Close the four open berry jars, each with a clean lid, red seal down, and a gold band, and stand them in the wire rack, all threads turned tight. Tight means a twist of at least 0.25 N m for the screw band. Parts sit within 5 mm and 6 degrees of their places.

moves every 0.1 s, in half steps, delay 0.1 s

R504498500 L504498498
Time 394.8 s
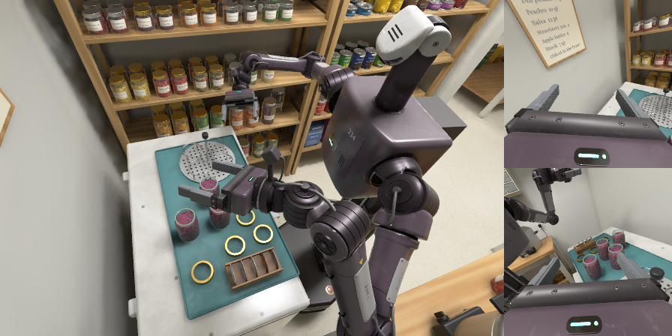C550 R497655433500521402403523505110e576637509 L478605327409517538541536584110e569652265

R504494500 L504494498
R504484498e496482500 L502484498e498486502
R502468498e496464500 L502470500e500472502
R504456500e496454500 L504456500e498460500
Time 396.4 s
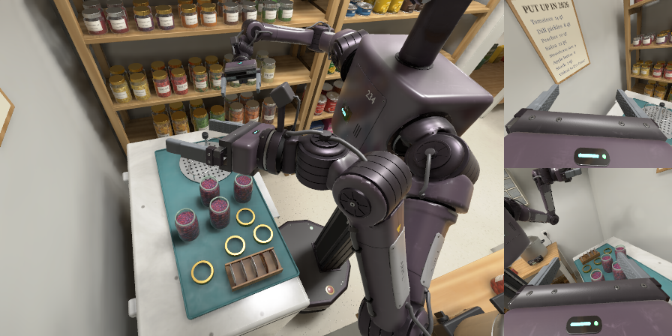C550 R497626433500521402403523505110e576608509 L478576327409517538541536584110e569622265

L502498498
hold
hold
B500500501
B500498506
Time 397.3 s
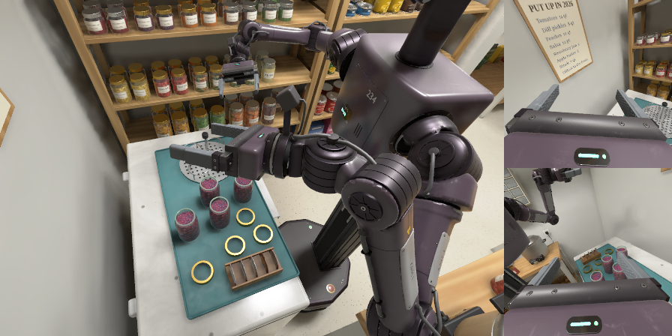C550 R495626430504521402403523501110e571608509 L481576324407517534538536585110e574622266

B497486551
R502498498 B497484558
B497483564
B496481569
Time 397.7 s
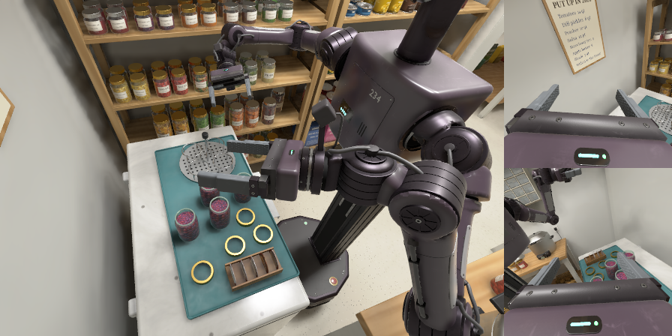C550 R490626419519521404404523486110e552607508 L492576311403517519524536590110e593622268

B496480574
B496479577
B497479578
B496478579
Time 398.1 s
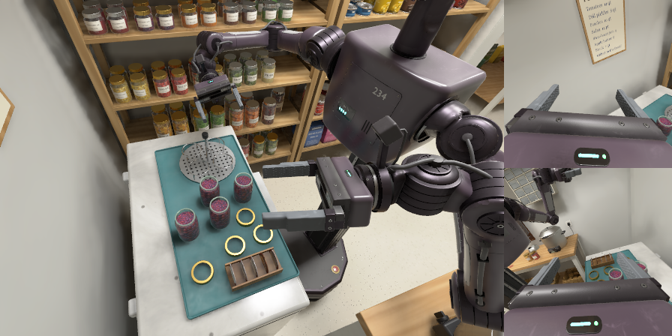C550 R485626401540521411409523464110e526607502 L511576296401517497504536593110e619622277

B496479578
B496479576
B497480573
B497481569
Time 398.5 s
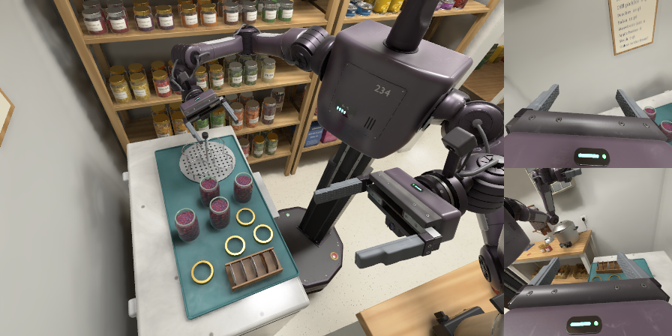C550 R484626381560521423421523444110e500607489 L534576286405517474481536591110e644622293

B497483564
B497485557
B497487550
B497489542
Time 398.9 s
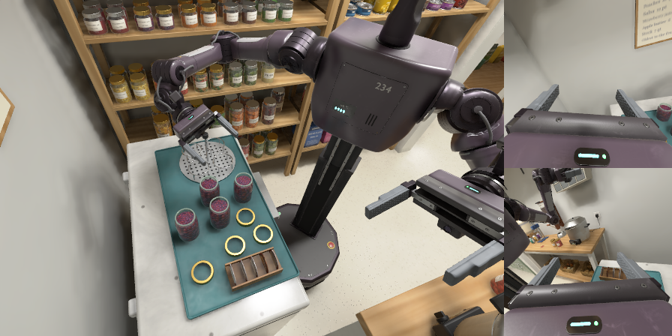C550 R487626364575521437433523429110e481607473 L555576281412517455463536586110e662622310

B498491534
B499493524
B499496514
hold
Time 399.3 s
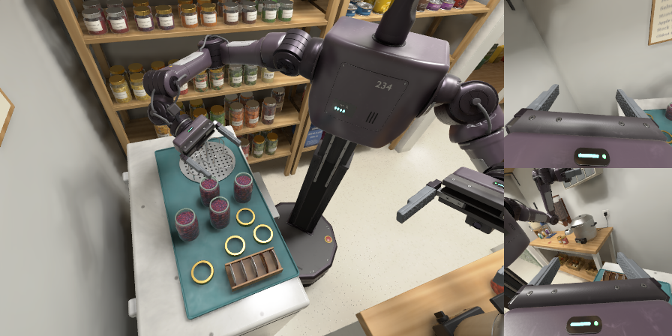C550 R490626356581521445441523422110e472607463 L567576281418517446454536581110e669622321

hold
hold
hold
hold
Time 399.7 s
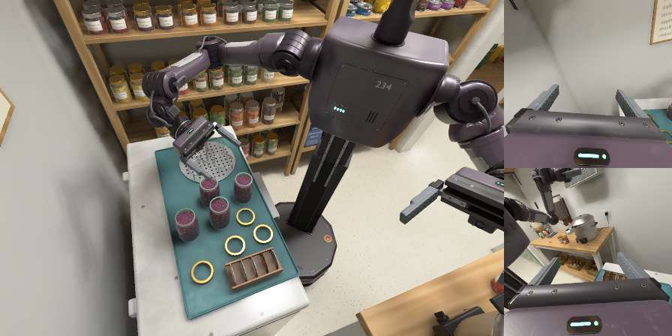C550 R491626355581521446442523422110e472607463 L568576280418517445453536581110e670622322

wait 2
R504500502
R504504499503500500500
R506510495504502502500
R508516491505504503500e496506493
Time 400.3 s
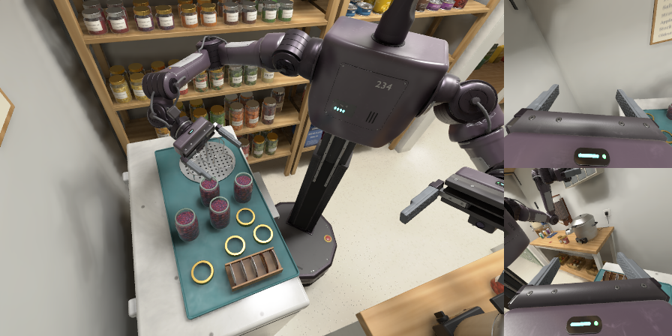C550 R491626355581522446442523422110e472607463 L568576281418517445453536581110e670622322

R511522488508504504500e494510487
R511524485511504504500e494508484
R513530481514504504500e495510481
R516536479515504506500e492510478
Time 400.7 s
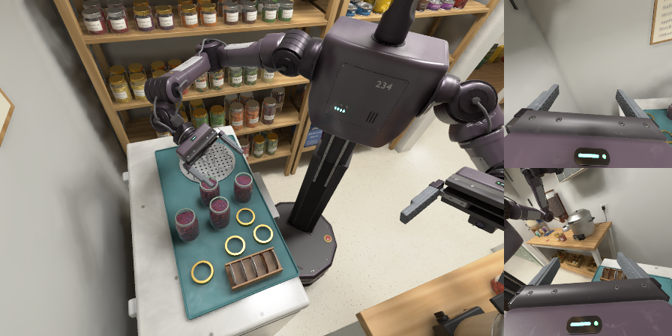C550 R492631352579527445439527425110e471609461 L568576281418517445453536581110e670622322

R518538478515506509500e492508478
R519540476516506510500e492508475
R521544475519506510500e491510471
R522546474520506512500
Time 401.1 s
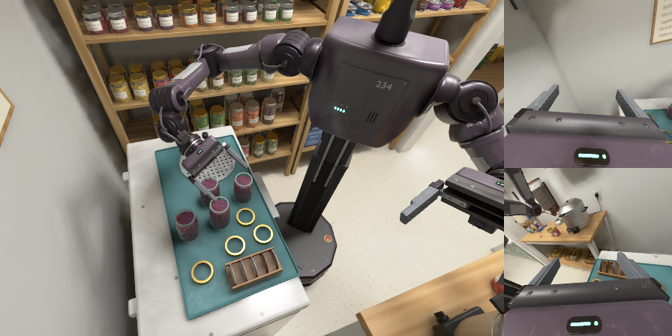C550 R496640346576538447435532431110e470611456 L568576280418517445453536581110e670622322

R522546474520506515500
R520546473520508517500e489506462
R518546475519508520500e488502461
R516544476518508522500e488500458
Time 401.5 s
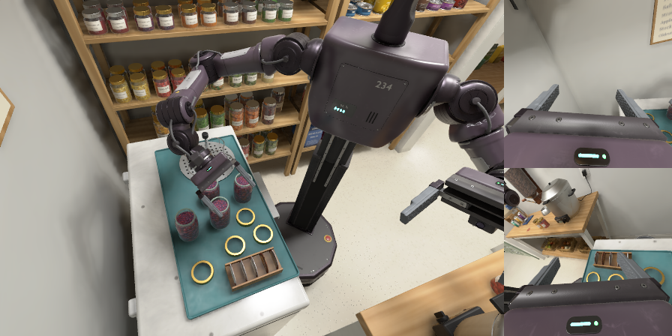C550 R500651340568554450428535440110e468613449 L568576280418517445453536581110e670622322

R512542477518508524500e489498455
R506540479517508527500e489494455
R502538480516510528500e489490455
R496534483511510529500e490488456
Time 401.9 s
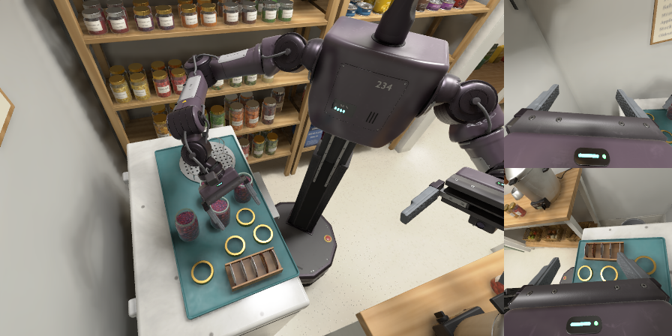C550 R502661334554572455419529449110e465612440 L568576280418517445453536581110e670622322

R489530486510510531500e490484459
R481524487510510531500e490480459
R477518488508510532500e491478461
R471514490505510532500e494478461
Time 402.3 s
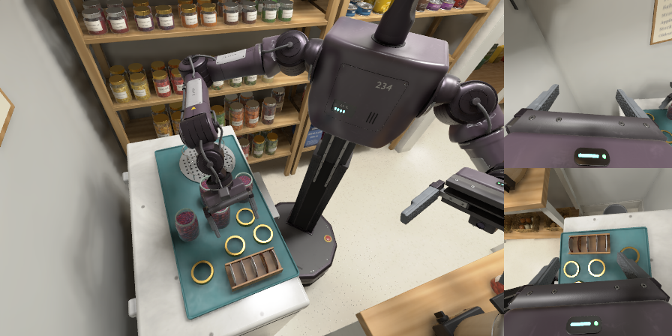C550 R500668330532585459410513457110e463608431 L568576280418517445453536581110e670622321

R467510491503510532500e495476465
R465504492501510530500e495472468
R465498495500510528500e496474473
R463496497499510527500e498478476
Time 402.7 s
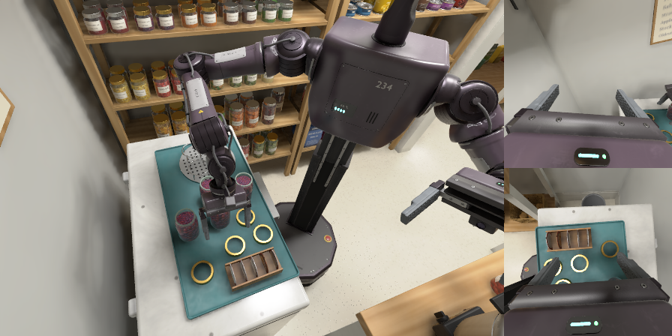C550 R492670327508591460407492465110e461602425 L568576280418517445453536581110e670622322

R466494497499508524500e498480478
R467492498499508521500e498482481
R472490500498506520500e500482482
R477490498497506515500e499482486
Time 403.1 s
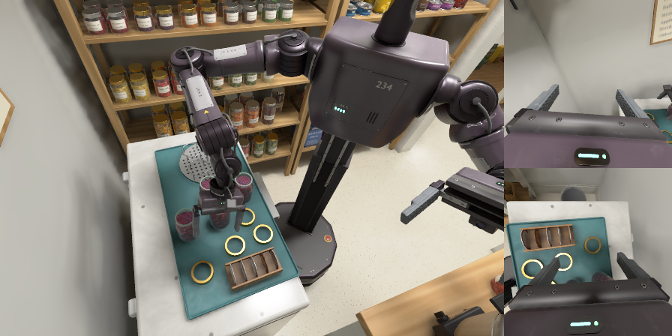C550 R484669326488591459408475471110e461597421 L568576280418517445453536581110e670622322

R483492498498504510500
R488494502498502507500
hold
hold
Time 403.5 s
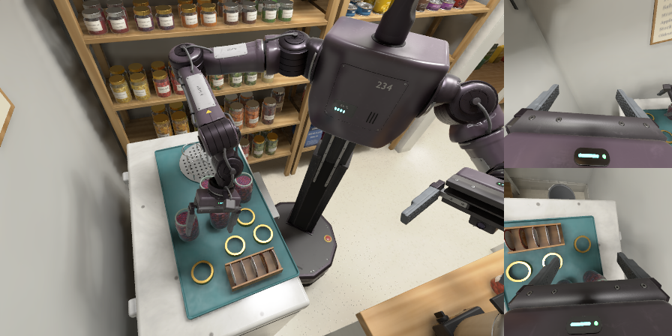C550 R480668326479588458410466474110e460595420 L568576280418517445453536581110e670622322

hold
hold
hold
R501498502501500502500
R503498503
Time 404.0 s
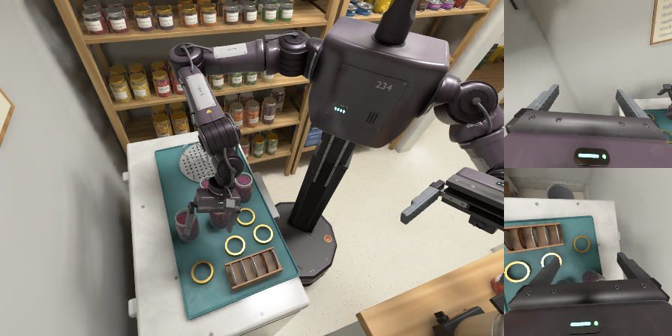C550 R480668326478588458410466474110e460595420 L568576280418517445453536581110e670622322

hold
hold
R497518497504494499497 L496516511518498503500e503494497
R494544489511488501489 L488540517539496507495e515478496
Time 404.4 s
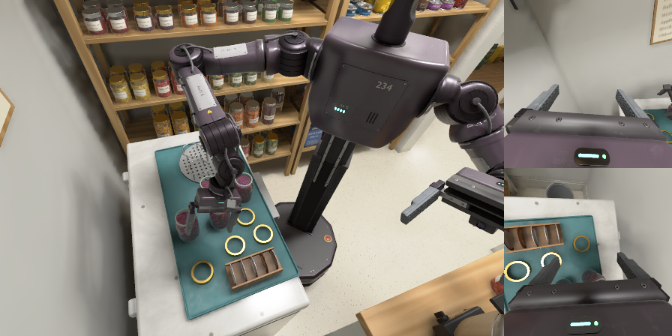C550 R480668326478588459410465474110e460595419 L568576281418518445453534582110e670622322

R487576477520478502500 L479568528566490511500e529456491
R483600470526470500482 L474594534590482514492e525444487
R479612468527466498500 L472606539602476514500e514442483
R480606470526468497497 L472610544605470511496e501448479
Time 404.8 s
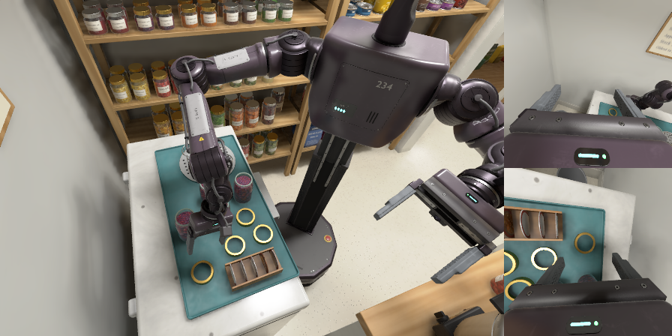C550 R477687320485594471417472452092e463599410 L563594287421539453444482581102e675613320

R487582477519474498500 L473610546603464506500e486452473
R493552485512482498500 L473610549602460501497e470466470
R497524497506492501500 L472610551598454497500e462474469
L472610551593448493496e453488471
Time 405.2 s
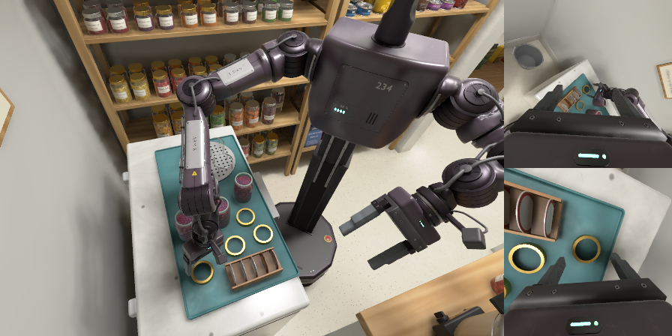C550 R474703315491598482426481435089e469605396 L556619296429566474429435526095e673603315

R500498503500500500500 L473610549585442492500e450504477
R500498503 L470612548575438493496e448528484
L469612544563434497500e452548495
L468610542554430502496
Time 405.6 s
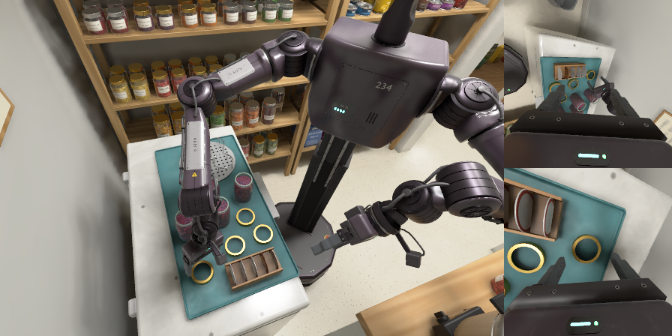C550 R474703315490598482427481435089e469605396 L549643306441580491431444454087e663604310

L468608540546428506500
L468606540540426508497
L468606540540426511500
L467606538537426513496
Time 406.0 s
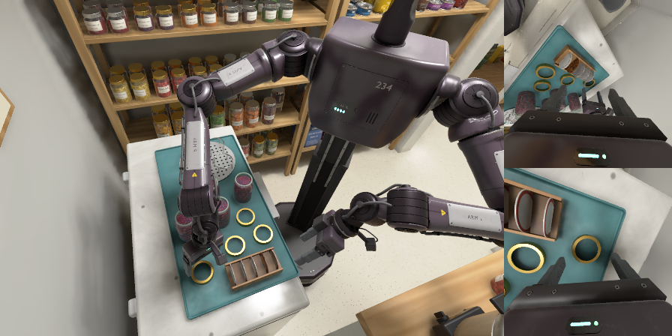C550 R474703315490598482427481435089e469605396 L541668315443581487473467410080e656619313

L465606536537428516500
L468598534535434518500e487564547
L479576525527448514500e491544536
L487548516516466510500
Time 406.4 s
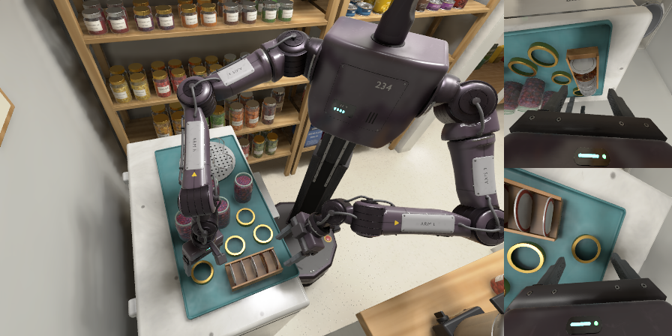C550 R473703315490598482426481435089e469605396 L534691322443580480526494404076e652635323

L495520507508484506500
L501504502
hold
hold
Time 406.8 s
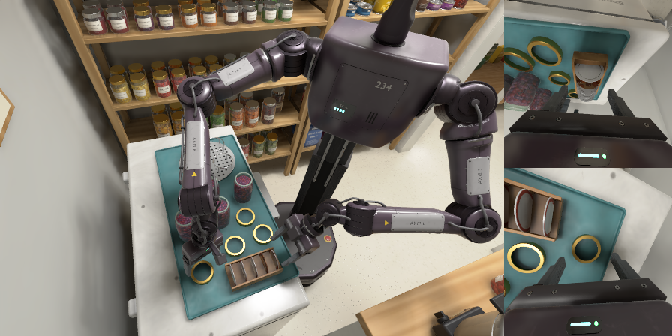C550 R474703315490598482426481435089e469605396 L533695324443579478536500407076e651639327

L501498502
hold
L503496503
L503496503
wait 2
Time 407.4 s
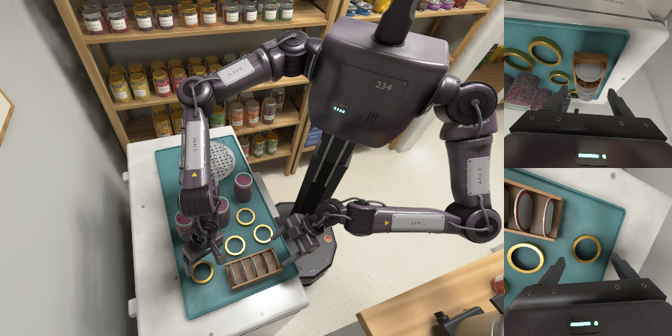C550 R474703315490598482426481435089e469605396 L533695324443579478536500407076e652639327

R500518497511500494500 L493514498
R498538494524500488500 L486532496
R499554493525500487500 L485546491
R501558494520500489500 L489552493
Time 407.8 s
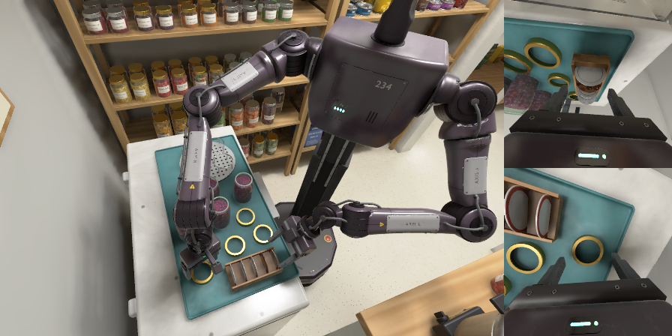C550 R473709314496600493426493433089e474607388 L530700323443579478536500407076e650640327

R503544500511500494500e558518444 L496540498
R501524504503500500500e533506470 L503524503
R498508504 L504512505
R501506504498500501476 L501508504500500500484
